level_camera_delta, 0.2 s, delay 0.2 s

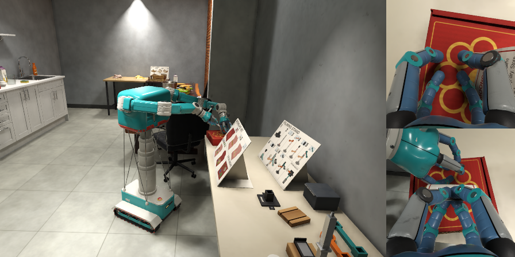R 197 553 1756, 82 57 11, -32 60 -73, 0, tips 0 -6 122, 6 0 122, 0 6 122, -6 0 122. L 290 624 1764, 22 77 -60, -48 -45 -75, 30, tips 0 22 123, 22 0 123, 0 -21 123, -21 0 123. Base. Camera 700, 1 32 95, 100 -3 0

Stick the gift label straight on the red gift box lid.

R504488501t499514491i477499482m498476481r526500479 L501502500500500500507t500500500i500500500m500493502r500500500
